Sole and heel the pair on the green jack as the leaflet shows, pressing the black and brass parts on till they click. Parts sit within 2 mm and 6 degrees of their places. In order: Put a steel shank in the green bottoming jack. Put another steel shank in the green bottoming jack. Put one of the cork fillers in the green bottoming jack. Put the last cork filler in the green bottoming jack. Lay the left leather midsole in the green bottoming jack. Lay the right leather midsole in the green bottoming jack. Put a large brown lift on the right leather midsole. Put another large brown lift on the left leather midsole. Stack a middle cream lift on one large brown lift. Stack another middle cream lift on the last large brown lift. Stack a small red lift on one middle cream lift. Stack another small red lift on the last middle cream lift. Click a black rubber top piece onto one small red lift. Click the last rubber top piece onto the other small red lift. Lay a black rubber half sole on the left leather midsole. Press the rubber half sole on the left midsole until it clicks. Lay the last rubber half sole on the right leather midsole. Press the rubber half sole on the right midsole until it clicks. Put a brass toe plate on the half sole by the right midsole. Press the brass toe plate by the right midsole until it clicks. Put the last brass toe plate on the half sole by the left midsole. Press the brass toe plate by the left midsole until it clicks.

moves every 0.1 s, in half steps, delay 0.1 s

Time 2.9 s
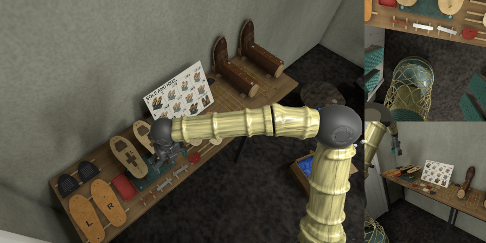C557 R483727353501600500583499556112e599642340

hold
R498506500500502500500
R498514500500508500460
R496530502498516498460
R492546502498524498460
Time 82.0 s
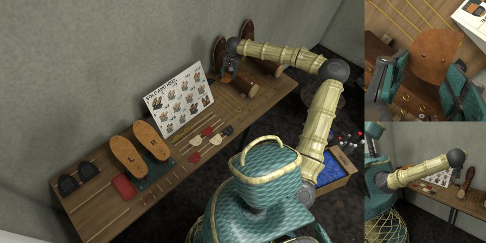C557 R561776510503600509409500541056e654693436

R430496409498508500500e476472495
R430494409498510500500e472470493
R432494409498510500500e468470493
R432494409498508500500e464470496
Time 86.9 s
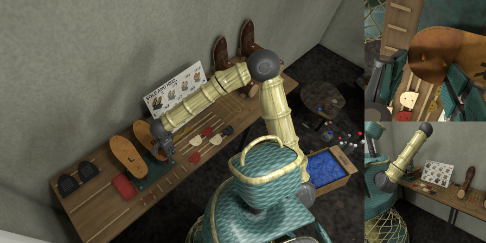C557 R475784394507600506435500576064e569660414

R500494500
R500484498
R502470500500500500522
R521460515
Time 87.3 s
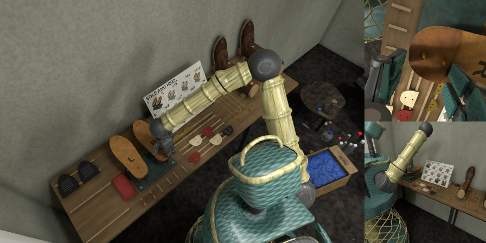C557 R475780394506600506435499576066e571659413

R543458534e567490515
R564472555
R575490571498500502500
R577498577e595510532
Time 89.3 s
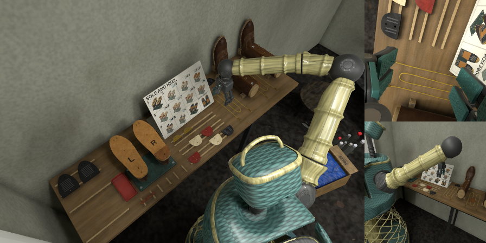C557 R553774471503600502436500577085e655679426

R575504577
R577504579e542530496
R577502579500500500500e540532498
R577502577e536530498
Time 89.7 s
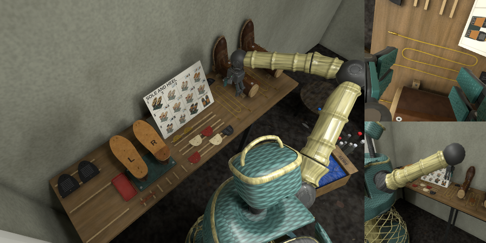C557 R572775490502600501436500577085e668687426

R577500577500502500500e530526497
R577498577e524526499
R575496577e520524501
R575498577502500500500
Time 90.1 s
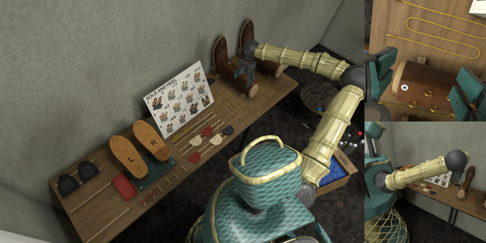C557 R589775506501600500437501577085e674693426

R577502577
R575512577500500500500
R571524575e503534516
R563546567
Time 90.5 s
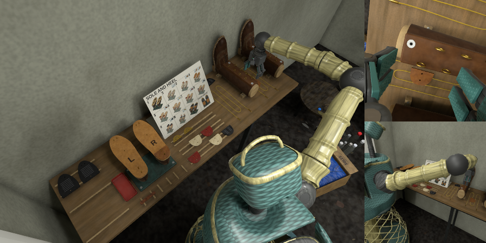C557 R606778523501600500436501577085e675699428

R554568558502502500500
R540586546
R527598535502500500500
R519602527e491548526
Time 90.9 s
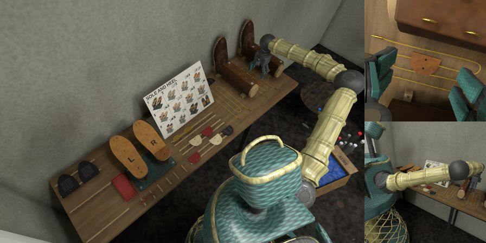C557 R616796533500600499437501578085e674708433

R515598523e489548526
R509586518e489538520
R502570510500500500500e489530516
R500548504
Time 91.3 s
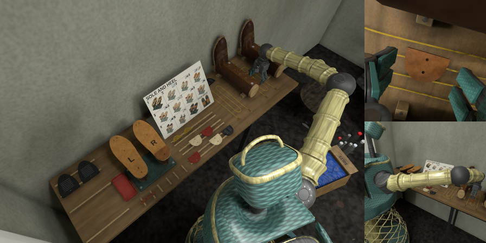C557 R619815537500600499437501578085e671716438

R498530500
R498512498
hold
hold
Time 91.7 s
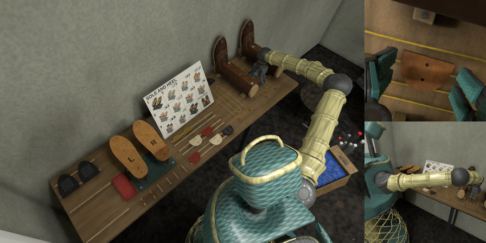C557 R619819537500600499437501578085e671718438

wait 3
R498498498
hold
hold
R498498500
hold
R498504498
R498516498
R498524500
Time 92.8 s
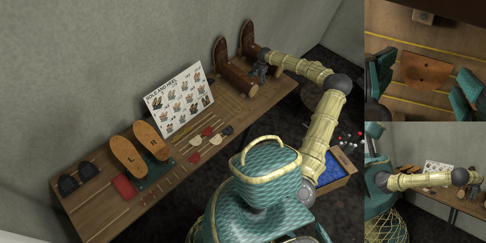C557 R618819537500600499437501578085e670718439

R498520500
R500512500
hold
hold
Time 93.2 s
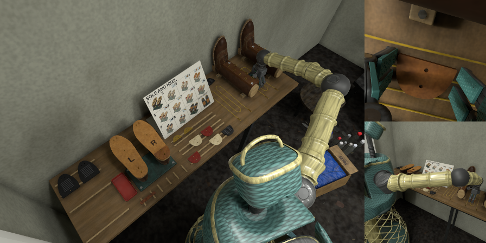C557 R618824537500600499437501578085e670720440

R498498498502500500486
hold
hold
R498500500
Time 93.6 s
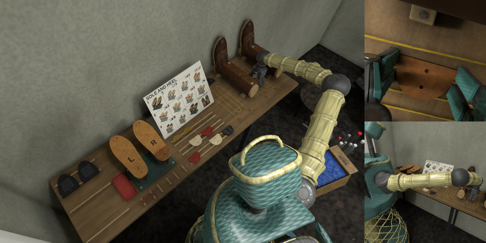C557 R618823537500600500437500578079e670719439

hold
hold
R500500498500500500490
hold
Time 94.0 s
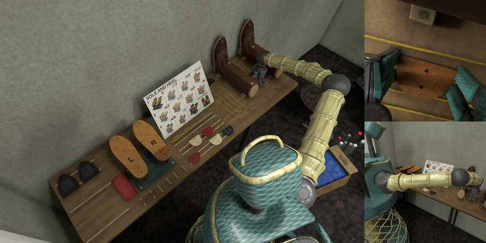C557 R618824537500600500437500578079e670720439

hold
hold
R498500500
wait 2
Re510514498
Re514522497
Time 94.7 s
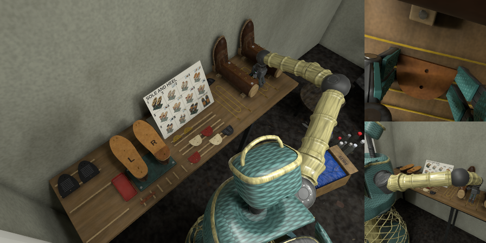C557 R618823537500600500437500577079e670721439

Re516526497
Re516526497
R500490498
R500474498500502502500
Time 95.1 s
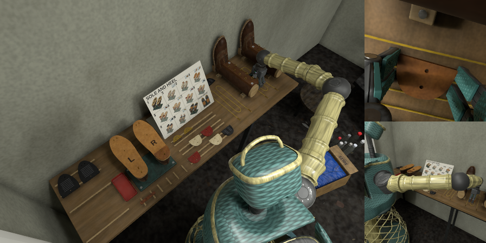C557 R618823537500600500437500578079e673725439

R498446494500504500500
R493422488500506500500
R489404478500508500500
R487396471500510500500
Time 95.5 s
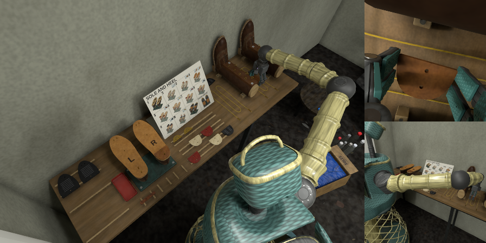C557 R617808535500600500440499580079e676718435

R478394463498512500500
R470396457498514500500e513456475
R458406450498514498500e509460478
R446418442498516498500e503460480
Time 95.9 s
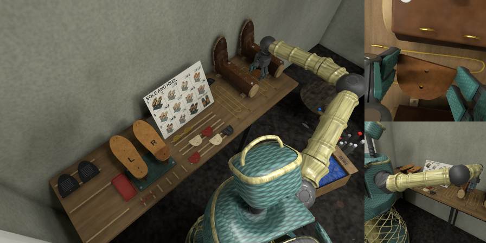C557 R613789528500600501447499585079e679710430

R433434437498518500500e497462484
R423450431498520500500e492464488
R417466427498522500500e488468493
R413478426498522500500
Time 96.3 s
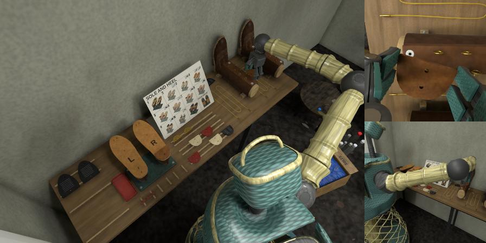C557 R596775512500600500462500592079e678700426

R411486424498520502500
R411490424498520502500e474470501
R413494424498520500500e470472503
R413496424498520500500e464470506
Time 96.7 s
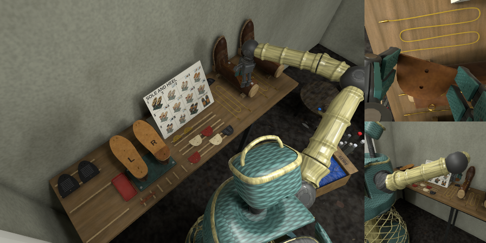C557 R578773496500600500476500597079e672693426

R411496424500520502500e460466506
R411496424500520502500e456466506
R413494422498520500500e450464506
R415494422498520500500e446464504
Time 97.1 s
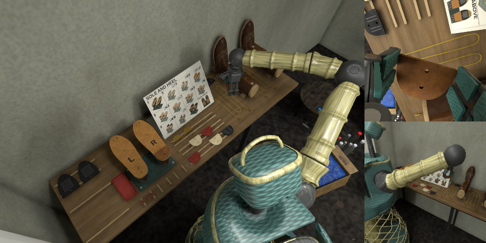C557 R559772480500600500491500600079e663685427

R413492424498520502500e444462502
R415492422498520502500e440462501
R415492422498520502500e436460501
R415494422500520500500e432460499
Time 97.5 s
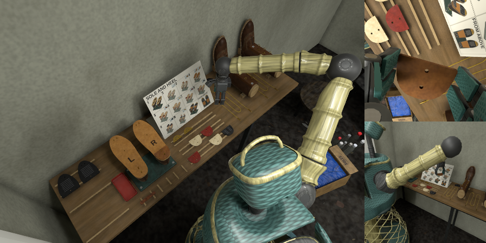C557 R541771463500600500507500600079e650676427

R415492422500520500500e428460497
R415492422498520502500e426462493
R417494419498518502500e422462491
R417496419498518500500e417464489
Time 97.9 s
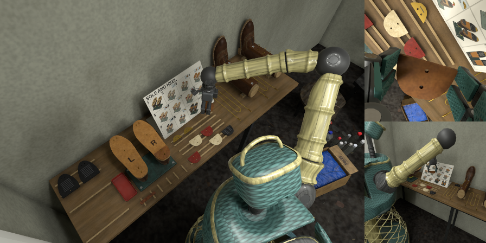C557 R523769447500600500521500598079e633667426

R417496421498518500500e415466488
R415498422498518502500e415468484
R417498421500518502500e413468482
R417500419500518502500e409472478
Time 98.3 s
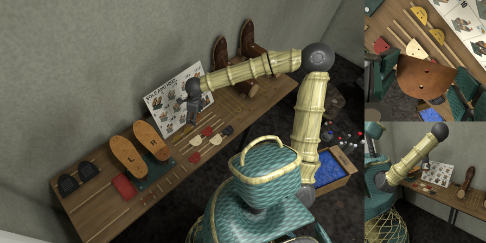C557 R506769430500600500534500594079e614660422

R417500419498518500500e409474474
R417502421498518500500e407478470
R417502421500518502500e409480468
R417502421500518502500e408482466
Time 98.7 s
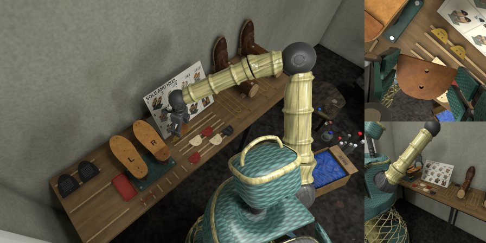C557 R488769413500600500547499588079e593654415

R419502419498516502500e408486462
R417504419498516502500e408488458
R417504421500518502500e410492454
R419502421500518500500e412494452
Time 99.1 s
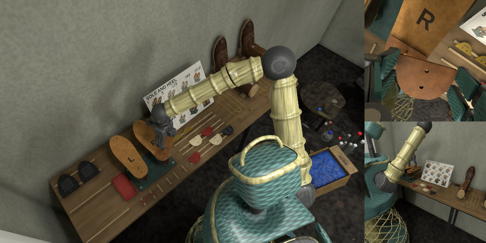C557 R470770396500600500558500581079e573651406

R419500421498518500500e414498450
R417500421498518502500e418504455
R419502421500516502500e422514463
R421504423500514502500e424514459
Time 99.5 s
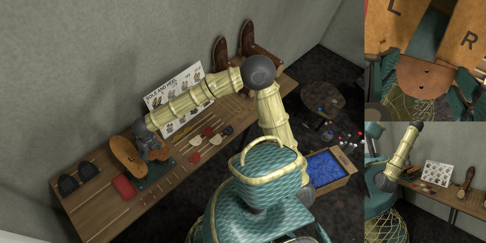C557 R455770381500600500567500574079e559651398

R435516437498514502500e432514459
R454532454498514500500e445520476
R475538475500510502500e462528506
R490534492500506502500e481526521
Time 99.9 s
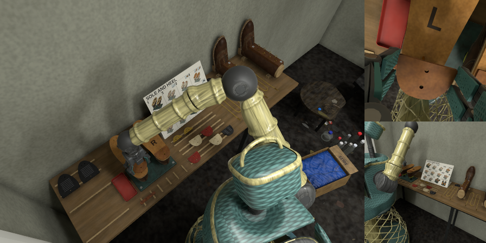C557 R442776369500600500575499566079e542657391

R498520500e493516518
hold
hold
hold
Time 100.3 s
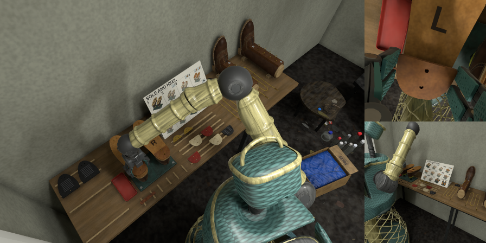C557 R441778368500600500576500565079e541659393

hold
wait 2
R502500500
hold
hold
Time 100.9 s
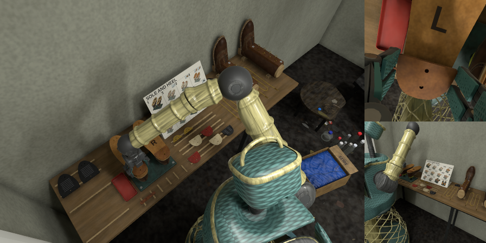C557 R441778369500600500576500565079e541659393

hold
R500504500
R500506500
R500510500
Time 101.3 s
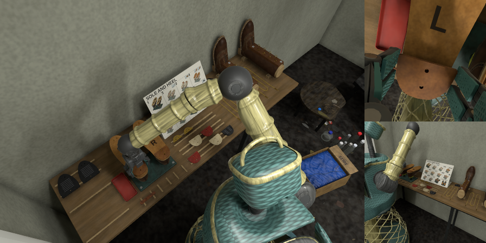C557 R442779369500600500576500565079e541659393

R500512500
R500514498
R500518500
R500520500
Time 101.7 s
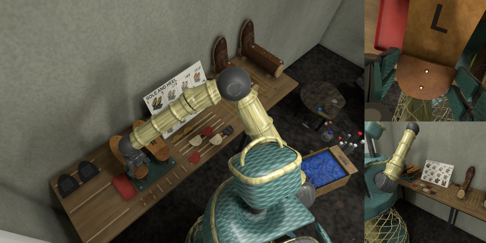C557 R442781369500600500576500565079e540660393

R502520500
R502514500
R500508500
hold
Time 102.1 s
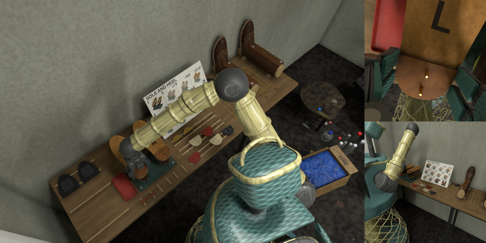C557 R442785369500600500576500565079e538661392

hold
R500502500498500500510
R500500500498500500507
hold
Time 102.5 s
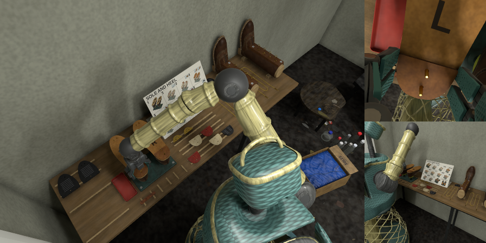C557 R442785369500600500576500565087e538661392

R500494500
R500482500
R502468500500496500474e516492505
R516454497500484500500e533488515
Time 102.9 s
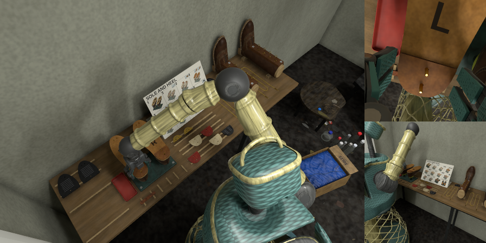C557 R442781369500600500575500566075e540660393

R536446500500474500500e551482524
R563456519500468500500e570482541
R584476541500464500500e584490556
R594492554500464500500e593498562
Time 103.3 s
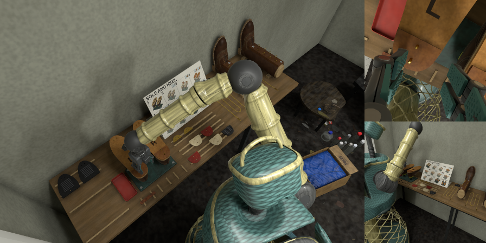C557 R454773373499600500558500581060e555656401

R596496556500466500500e597502562
R598496554500464498500e599506560
R598498552502464498500e600510556
R598506552502464498500e602518556
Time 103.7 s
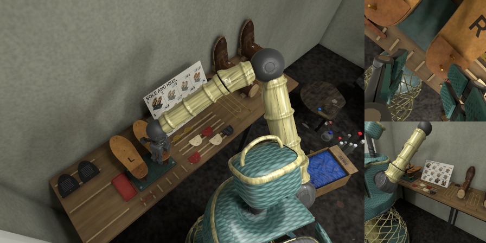C557 R475772384499600500535500594060e576657414

R598514554500462498500
R594524556500462498500
R590534556500464498500e592534548
R586542554500464498500e588542548
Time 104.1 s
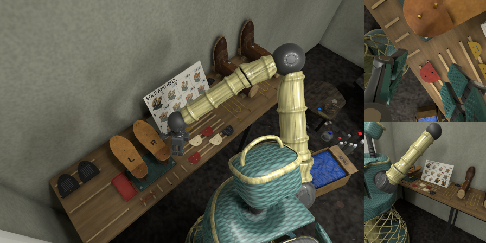C557 R495777396499600500507500600060e598663425

R584548556502466498500e586546544
R582550555502466500500e584546539
R582554553500466500500e584548535
R582554553502464498500e583550529
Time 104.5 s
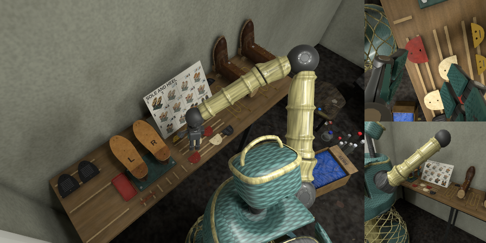C557 R514788407499600499481500598060e617674434

R582554553502464498500e585552524
R582552553502464500500e587552518
R582552553502466500500e589552512
R580552551502466498500e584552508
